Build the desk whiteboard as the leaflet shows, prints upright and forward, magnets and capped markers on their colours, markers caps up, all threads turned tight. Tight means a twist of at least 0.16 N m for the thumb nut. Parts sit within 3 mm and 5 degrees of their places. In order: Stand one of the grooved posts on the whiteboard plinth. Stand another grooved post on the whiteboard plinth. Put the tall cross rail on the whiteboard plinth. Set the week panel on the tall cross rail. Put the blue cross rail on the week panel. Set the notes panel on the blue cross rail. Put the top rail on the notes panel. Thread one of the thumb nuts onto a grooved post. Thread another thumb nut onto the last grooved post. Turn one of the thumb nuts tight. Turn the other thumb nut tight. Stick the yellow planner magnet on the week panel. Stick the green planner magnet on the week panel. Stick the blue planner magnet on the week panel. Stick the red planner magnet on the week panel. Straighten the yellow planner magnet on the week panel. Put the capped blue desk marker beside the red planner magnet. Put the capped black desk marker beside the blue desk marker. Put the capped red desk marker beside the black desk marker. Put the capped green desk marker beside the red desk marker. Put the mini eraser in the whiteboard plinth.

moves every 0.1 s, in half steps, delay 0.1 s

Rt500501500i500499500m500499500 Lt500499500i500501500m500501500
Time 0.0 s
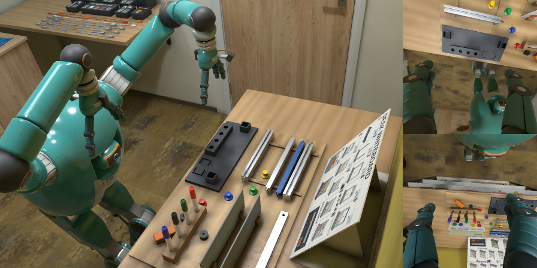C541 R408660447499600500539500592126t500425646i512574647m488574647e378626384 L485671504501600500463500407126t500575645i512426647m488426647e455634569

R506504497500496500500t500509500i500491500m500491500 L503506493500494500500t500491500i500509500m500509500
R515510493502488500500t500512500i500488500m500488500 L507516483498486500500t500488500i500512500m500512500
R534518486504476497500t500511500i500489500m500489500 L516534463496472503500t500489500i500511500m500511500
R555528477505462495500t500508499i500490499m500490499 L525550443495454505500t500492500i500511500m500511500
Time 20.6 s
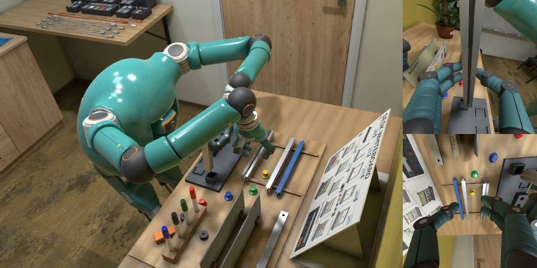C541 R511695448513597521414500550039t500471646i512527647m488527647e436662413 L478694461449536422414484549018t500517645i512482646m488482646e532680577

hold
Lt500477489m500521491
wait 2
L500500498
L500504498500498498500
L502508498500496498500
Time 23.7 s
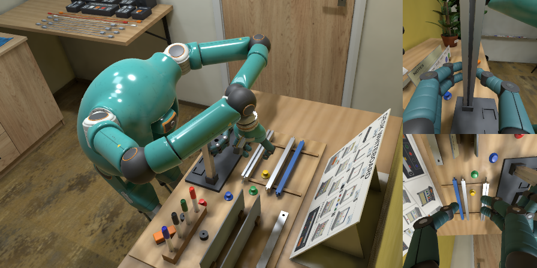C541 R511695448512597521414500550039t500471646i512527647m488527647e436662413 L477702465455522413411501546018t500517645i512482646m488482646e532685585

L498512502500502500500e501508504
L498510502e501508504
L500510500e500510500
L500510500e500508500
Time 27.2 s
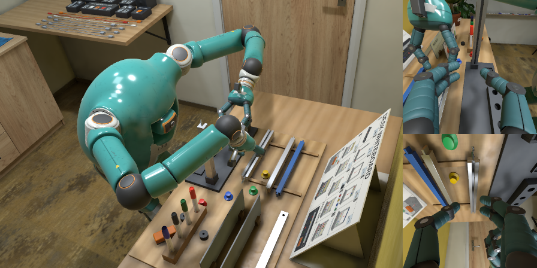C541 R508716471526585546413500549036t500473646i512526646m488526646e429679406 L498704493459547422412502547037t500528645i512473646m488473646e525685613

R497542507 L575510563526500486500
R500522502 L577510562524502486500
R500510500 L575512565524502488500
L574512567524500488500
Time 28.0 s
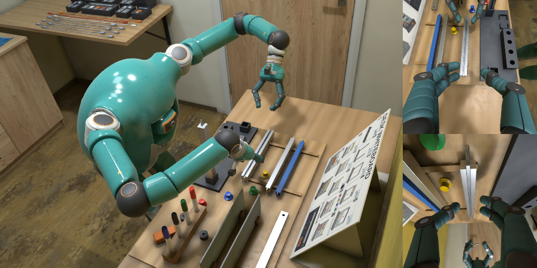C541 R508726473527582550412499548036t500473646i512526646m488526646e428685405 L534709524472580447413502549037t500528645i512473646m488473646e519675622

L570506558522500488500e505494491
L563506551520500489500e506496489
L544504535515502492500e505498491
L526502522509500494500e503494493
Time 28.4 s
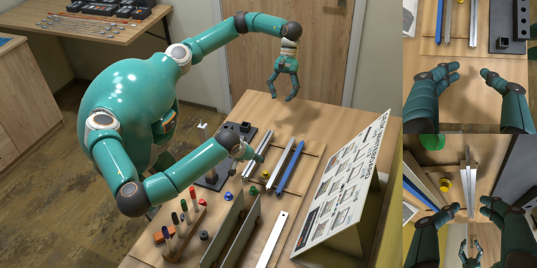C541 R508726473527582550412499548036t500473646i512526646m488526646e428685405 L549710537479589460413502549037t500528645i512473646m488473646e520674620

L509502509506500497500e502500498
Le502502498
hold
hold
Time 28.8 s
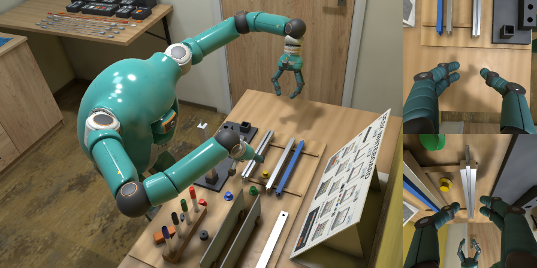C541 R508726473527582550412499548036t500473646i512526646m488526646e428685405 L551711539480591463413502550037t500528645i512473646m488473646e520674620

hold
R500508500t500502500i500499500m500499500
R500520500500502500500t500505499i500497500m500497500
R500534500t500517495i500488497m500488497
R500542500t500505498i500496499m500496499
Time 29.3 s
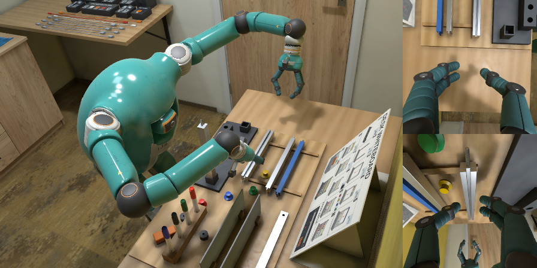C541 R508729473527582550413499549031t500476645i512524646m488524646e428687405 L551711539480591463413502550037t500528645i512473646m488473646e520674620

R500538500502500500500t500496501i500501501m500501501
R500526498i500505502
R500516500t500493502 L502500500
Rt500498501
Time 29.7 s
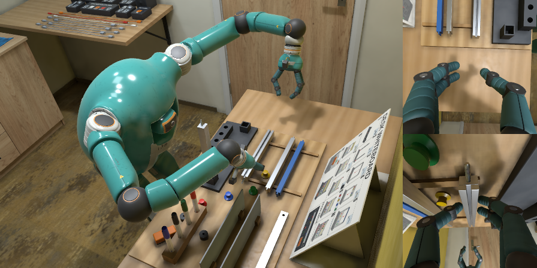C541 R508736473527582550413499549030t500476645i512523647m488523647e428690405 L551711539480591463413502550037t500528645i512473646m488473646e520674620

hold
hold
Rt500505500i500494500m500494500
Rt500505500
Rt500505500m500494500
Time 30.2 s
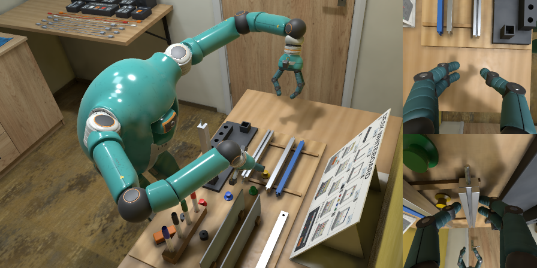C541 R508736473527582550413499549027t500477646i512521647m488521647e428690405 L551711539480591463413502550037t500528645i512473646m488473646e520674620

Rt500505500i500494500m500494500
Rt500501500i500494500m500499500
Rt500507498i500495498m500494498
Rt500521490i500485493m500484493
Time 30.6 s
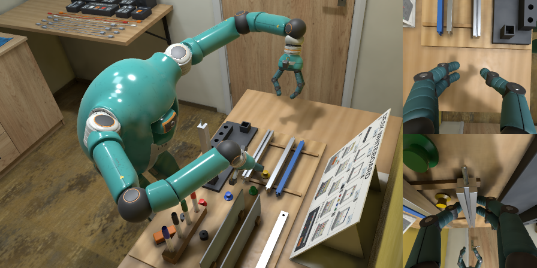C541 R508736473527582550413499549021t500479646i512517648m488518648e428690405 L551711539480591463413502550037t500528645i512473646m488473646e520674620

Rt500533482i500476488m500475488
Rt500535479i500473487m500472486
Ri500473487
hold
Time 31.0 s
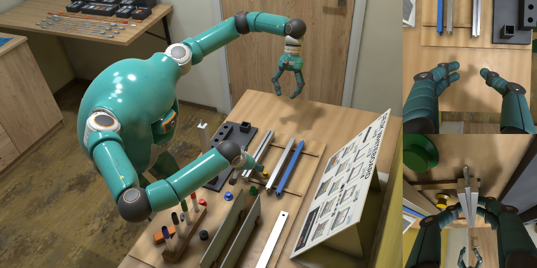C541 R508736473527582550413499549017t500482644i512516646m488517646e428690405 L551711539480591463413502550037t500528645i512473646m488473646e520674620

Rt500533481
hold
R500492500e500506502 L500492500
R500474500498500498500e497524509 L498474500500500498500e502504498
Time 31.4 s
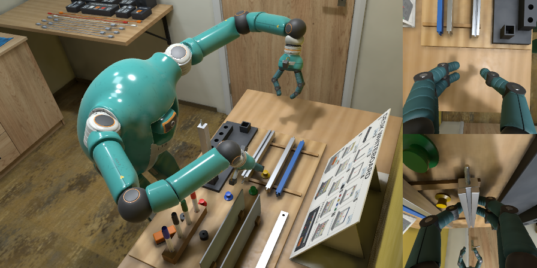C541 R508735473527582550413499549017t500482644i512516646m488517646e428691405 L551710539480591463413502550037t500528645i512473646m488473646e520673620

R500456498e497526517 L498454500497500496500e503504493
R502450498e496514523 L500450502e500496490
R500456500e494504525 L500456500e500488486
R500470500e492504528 L502470500e498488486
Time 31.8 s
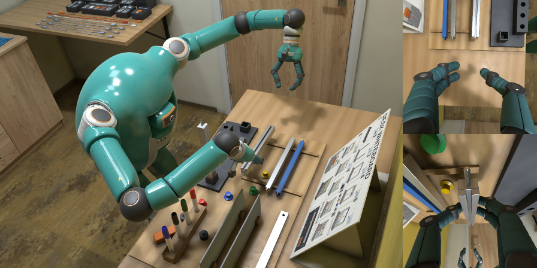C541 R508725473528582550413500549017t500482644i512516646m488517647e427694410 L551699539482591462413504549037t500528645i512473646m488473646e520672618

R498494500502500502500e494520525 L502494500502500502500e500504486
R498508500e498526514 L500510500e502514489
L500510498
R502496500 L500496498500500500500
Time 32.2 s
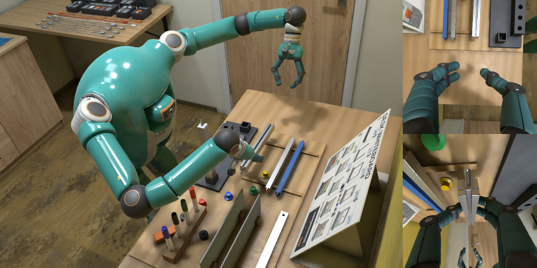C541 R508725473527582550413499549017t500482644i512516646m488517647e426698413 L551700539481591463413502549037t500528645i512473646m488473646e520674616

L500494500
hold
Re499488494
R500498502e498468486
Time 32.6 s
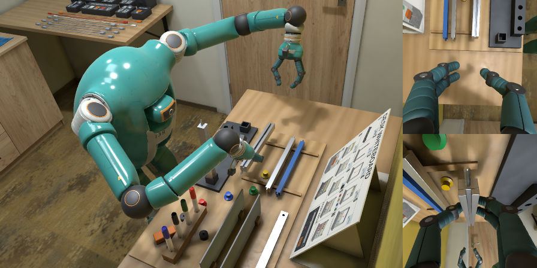C541 R508724473527582550413499549017t500482644i512516646m488517647e427696413 L551699539481591463413502549037t500528645i512473646m488473646e521674616

Re495456485
Re496454487
Re496458488
hold
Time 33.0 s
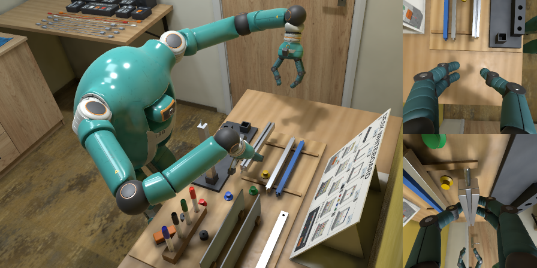C541 R508724473527582550413499549017t500482644i512516646m488517647e426687410 L551699539481591463413502549037t500528645i512473646m488473646e520674616

hold
hold
R503490504503506506500
R508480509508516511500
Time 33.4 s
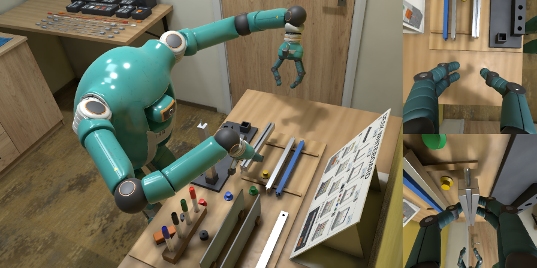C541 R508724473527582550414497551017t500482644i512516646m488517647e426686410 L551699539481591463413502549037t500528645i512473646m488473646e520674616

R515464518513528518500
R522452525516540526500
R525444530519546529500e535464517
R525442530519548531500
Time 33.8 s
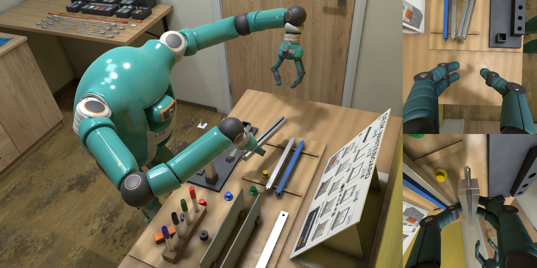C541 R513714478526581552433476571017t500482644i512516646m488517647e432681413 L551699539481591463413502549037t500528645i512473646m488473646e520674616

R526442532521548531500
R527442532521550531500
R527442532522550533500
R523442531520550533500
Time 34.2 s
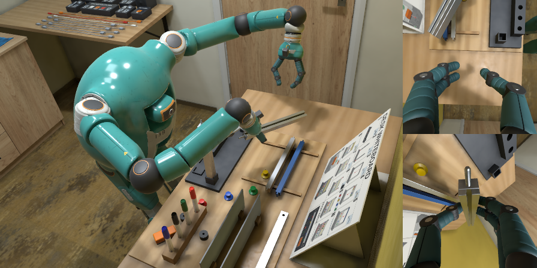C541 R518703485526580555467454583017t500482644i512516646m488517647e438675416 L551699539481591463413502549037t500528645i512473646m488473646e520674616

R522444533520550533500
R520446533521548531500e524460522
R516448534521548531500t500532482i500472486m500471486
R514450534520550533500
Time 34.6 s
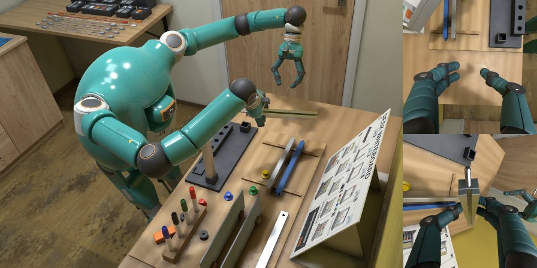C541 R523689493527578557517438577017t500482644i512516646m488516647e445665423 L551699539481591463413502549037t500528645i512473646m488473646e520674616

R504458538520548535500
R498462539522548533500
R491466542522548533500
R487472545520546535500e506468513
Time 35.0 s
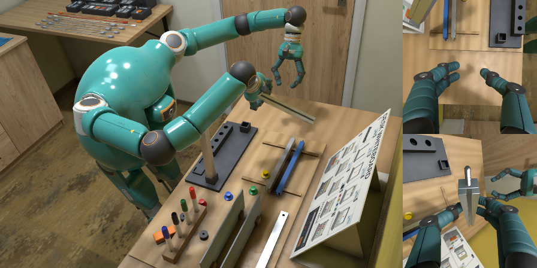C541 R523681502528576559558438553017t500482644i512516646m488516647e448659426 L551699539481591463413502549037t500528645i512473646m488473646e520674616

R488474549520546537500e507466515
R488474551520548537500
R488476549520548535500
R488474549520546535500
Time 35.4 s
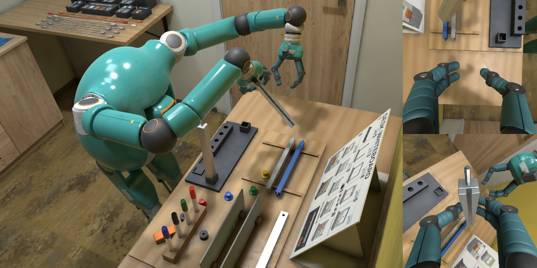C541 R520675513528575560587454517017t500482644i512516646m488516647e450652430 L551699539481591463413502549037t500528645i512473646m488473646e520674616

R487478547520546537500
R487478547520546537500
R490484540520546537500e503468518
R493490534520546537500
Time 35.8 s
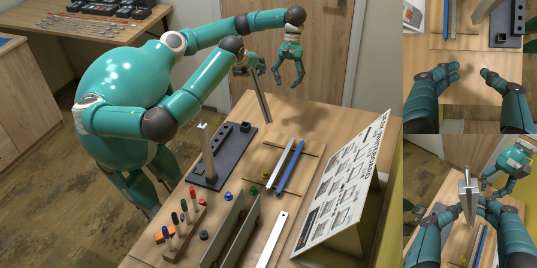C541 R518671523528574561596481480017t500482644i512516646m488516646e451646434 L551699539481591463413502549037t500528645i512473646m488473646e521674616

R495500521520544537500
R498512512518542536500 L500498500
R501530504515532528500
R500540502511522516500
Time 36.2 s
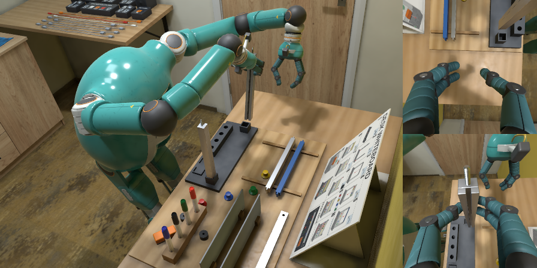C541 R517674526528573563587509451017t500482644i512516646m488517647e451645435 L551699539481591463413502549037t500528645i512473646m488473646e521674616

R500536498504510510500
R500520500501502504500
R500510500
hold
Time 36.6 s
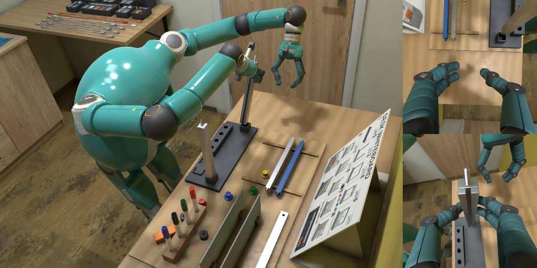C541 R517679526528573563584514447017t500482644i512516646m488517646e452647434 L551699539481591463413502549037t500528645i512473646m488473646e521674616

hold
hold
R500502500
R498506500504500499500
R498510500506500499500
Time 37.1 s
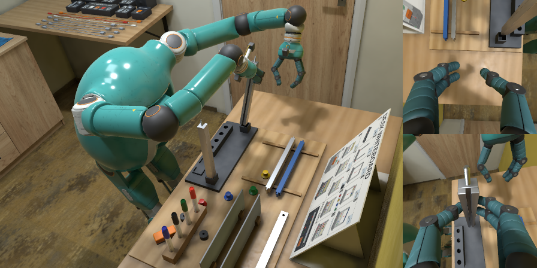C541 R517680526528572564584514447017t500482644i512516646m488517646e451648433 L551699539481591463413502549037t500528645i512473646m488473646e521674616

R500510500504500499500
R502508502504500499500e497502496
R504508501
R506508501
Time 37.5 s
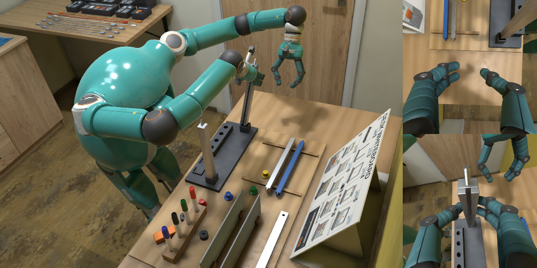C541 R518682526528570566584515448017t500482644i512516646m488517646e451650433 L551699539481591463413502549037t500528645i512473646m488473646e520674616

R506506501
R504504501
R502502502500500498500
R498502500501500496500
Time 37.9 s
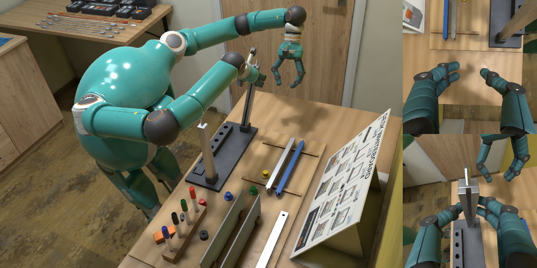C541 R519683527529570566584515448017t500482644i512516646m488516646e452651433 L551699539481591463413502549037t500528645i512473646m488473646e520674616

R493502497501500496500
R491502495501500494500
R489500498501500494500
R488500498501500494500
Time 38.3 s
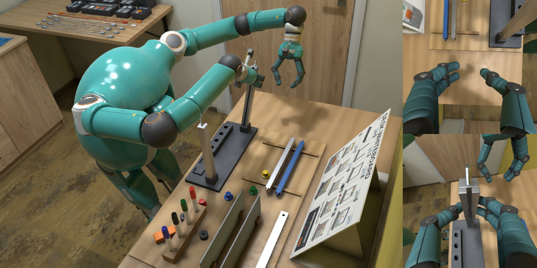C541 R517684526531568566584512448017t500482644i512516646m488516646e450651431 L551699539481591463413502549037t500528645i512473646m488473646e520674616

R489500496501500494500
R489500496501500494500
R489502498503500493500
R489502496503500493500
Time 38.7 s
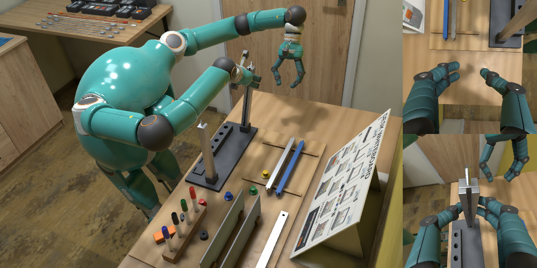C541 R514684526535565567585509448017t500482644i512516646m488516646e448651428 L551699539481591463413502549037t500528645i512473646m488473646e520674616

R487500496501500494500
R488500498501498494500
R489502498501498494500
R489502496501500494500
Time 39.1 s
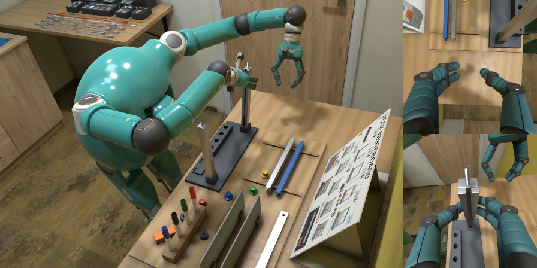C541 R512684525537563568585505448017t500482644i512516646m488516646e445651425 L551699539481591463413502549037t500528645i512473646m488473646e520674616

R489502498501500494500
R489504498501500494500
R489504496501500494500
R489504498503500495500
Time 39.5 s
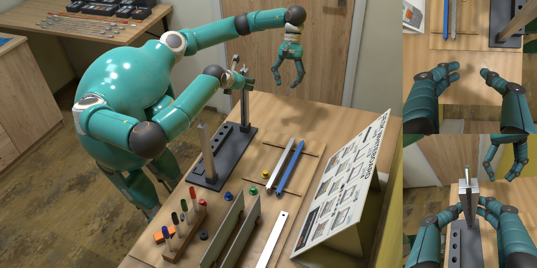C541 R510685524540561569585502448017t500482644i512516646m488516646e443651423 L551699539481591463413502549037t500528645i512473646m488473646e520674616

R491506497501500496500t500532483i500471485m500471485
R491508497501500496500
R494508499
R496510499500500498500
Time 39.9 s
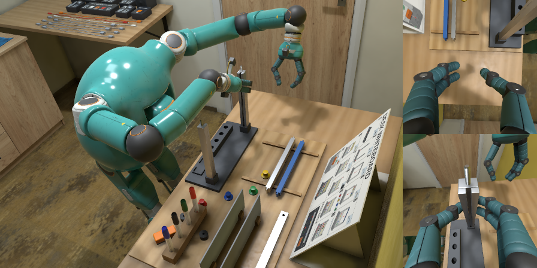C541 R508687524542559569585500448017t500482645i512516646m488516646e441652421 L551699539481591463413502549037t500528645i512473646m488473646e520674616

R498510500e498498498
R498512500e498496498
R500510500
R500510500
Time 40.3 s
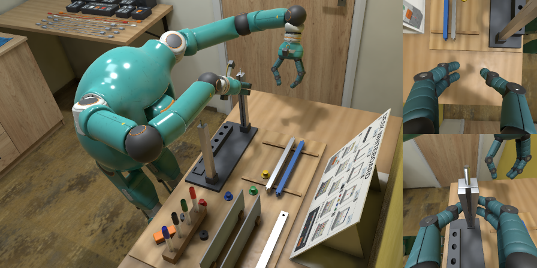C541 R508689524542559569585500448017t500482645i512516646m488516646e441652421 L551699539481591463413502549037t500528645i512473646m488473646e521674616

R500504500
hold
hold
Rt500522490i500480491m500480491 L496504488500500498500t500499500
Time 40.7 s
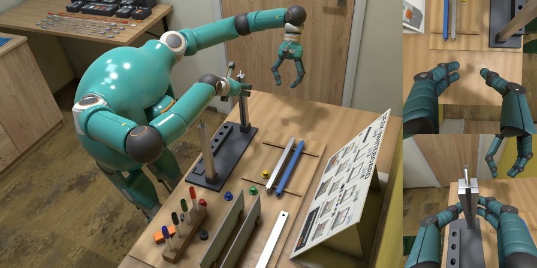C541 R508690524542559569585500448017t500482645i512516646m488516646e441653421 L551699539481591463413502549037t500528645i512473646m488473646e520674616

Rt500505498i500495498m500495498 L494510473501498496500t500493498i500505499m500505499
Rt500499500i500501500m500501500 L487518447503498493500t500497500i500503500m500503500
Rt500498500i500502500m500502500 L484522428502496489500t500492498i500506499m500507499
Rt500497500i500503500m500503500 L482526414502496486500t500501501i500499501m500500501
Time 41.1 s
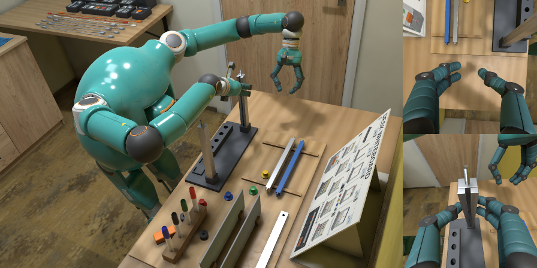C541 R508690524542559569585500448022t500479645i512518647m488518647e441653421 L549702528486592464412506548029t500523645i512477646m488477646e523676610

R498498498t500495500i500506500m500506500 L479528408502496486500t500502501i500499501
R494492491t500492500i500509500m500508500 L479528406500496488500
R489484480t500495500i500507500 L481524406500496488500m500499500
R477472459i500504500 L480522404502496488500
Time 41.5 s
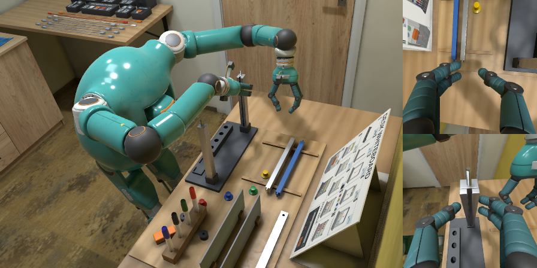C541 R506688522542559569585500448036t500473645i512526647m488525647e439652419 L545708507497593464412514545031t500524646i512476647m488476647e526680595

R466460441500498502500 L481522406502496488500
R460456427499498504500 L479532410500494488500
R459460420495496507500 L479544420500494486500
R456464418495494507500 L481554444500496488500
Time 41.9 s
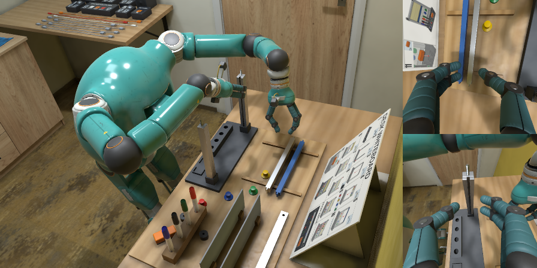C541 R499680509541560569586501449038t500472645i512527647m488527647e429651412 L541714490506594466412521542031t500525646i512476647m488476647e527681582

R456466418495494507500e430496469 L485558468501498492500
R456470416493494509500e433490476 L492546485
R458472416494494511500 L497526492
R458476414494494511500 L497514496
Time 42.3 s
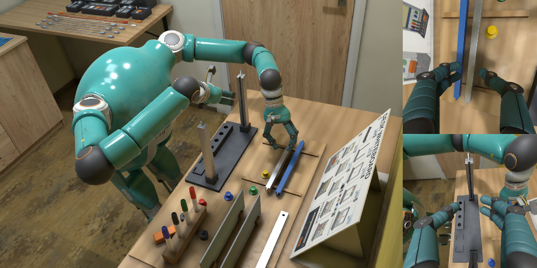C541 R488672488533565568588505453038t500472645i512527647m488527647e410651404 L538725483511594466412525541031t500525646i512476647m488476647e526687575

R457476412494494511500
R461474411494492513500
R464472413492492513500
R464478413492492513500e469488497
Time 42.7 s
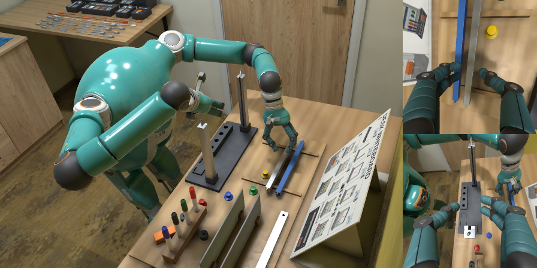C541 R478666468523571567590510458038t500472645i512527647m488527647e399650402 L538726482511594466412525541031t500525646i512476647m488476647e526687575

R461482411494492511500e467490499
R460486413494494511500e471494499
R463492423494494511500e478496500
R473492446495496507500
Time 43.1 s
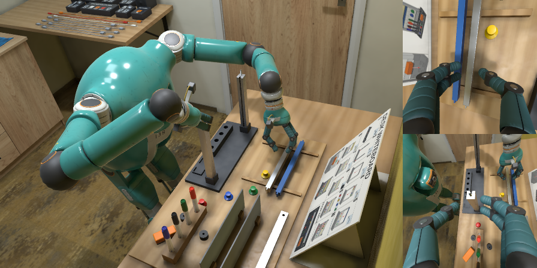C541 R469663450514575565591516462038t500472645i512527647m488527647e393648402 L538726482511594466412525541031t500525646i512476647m488476647e526687575

R484496466497498505500
R493498485
hold
hold
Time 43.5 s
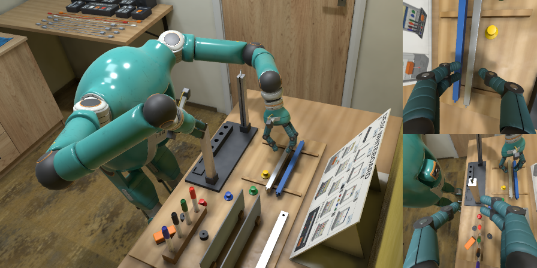C541 R467662445512576564591517463038t500472645i512527647m488527647e391648402 L538726483511594466412525541031t500525646i512476647m488476647e526687575

L502508498t500499500i500501500
L501516496t500493498i500506498m500505498
L501526494t500498500i500503500m500503500
L501532492t500491497i500508498m500508498
L499530492t500501501i500500501m500500501
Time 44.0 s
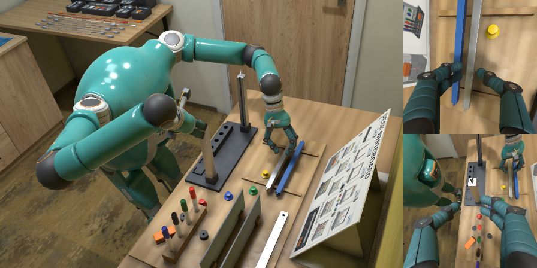C541 R467662445512576564591517463038t500472645i512527647m488527647e391648402 L538730481511594466412525541024t500521645i512479646m488479646e525690574

L497524494t500502501
L497516496i500497501
L498510498
hold
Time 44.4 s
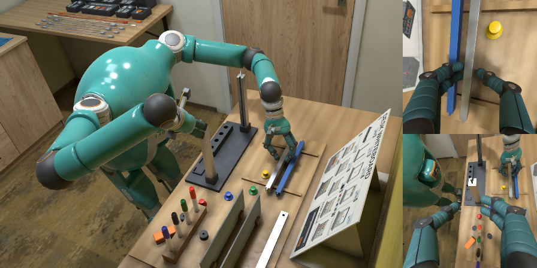C541 R467662445512576564591517463038t500472645i512527647m488527647e391648402 L538735480511594467412525541025t500522645i512480647m488480647e525692574

hold
hold
Lt500495500i500505500m500505500
hold
Lt500495500i500506500m500505500
